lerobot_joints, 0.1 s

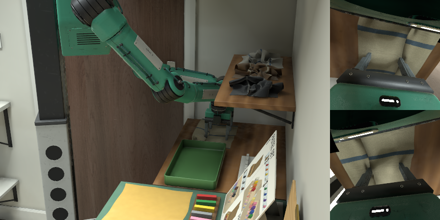R joints 38 -3 -59 49 34 -76 -24, 580 33 815, -3 2 -100, 93 -37 -4, 81. L joints 28 -1 -20 54 8 -83 -94, 622 131 814, -3 1 -100, -93 36 3, 80. Torso joints 882. Base. Camera 113 -1744 1629, 12 93 -35, 99 -13 -1
{"right_j1.pos": 38.0, "right_j2.pos": -2.9, "right_j3.pos": -59.1, "right_j4.pos": 49.0, "right_j5.pos": 33.6, "right_j6.pos": -76.0, "right_j7.pos": -24.1, "right_grip.pos": 73, "left_j1.pos": 28.4, "left_j2.pos": -1.5, "left_j3.pos": -20.0, "left_j4.pos": 54.1, "left_j5.pos": 8.0, "left_j6.pos": -82.9, "left_j7.pos": -93.9, "left_grip.pos": 73, "t1.pos": 881.8, "forward.pos": 0.0, "left.pos": 0.0, "turn_left.pos": 0.0}

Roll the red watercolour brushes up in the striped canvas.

{"right_j1.pos": 38.0, "right_j2.pos": -3.0, "right_j3.pos": -59.0, "right_j4.pos": 48.7, "right_j5.pos": 33.8, "right_j6.pos": -75.9, "right_j7.pos": -24.3, "right_grip.pos": 74, "left_j1.pos": 28.5, "left_j2.pos": -1.5, "left_j3.pos": -20.0, "left_j4.pos": 53.8, "left_j5.pos": 8.0, "left_j6.pos": -82.9, "left_j7.pos": -93.9, "left_grip.pos": 73, "t1.pos": 881.6, "forward.pos": 0.0, "left.pos": 0.1, "turn_left.pos": 0.0}
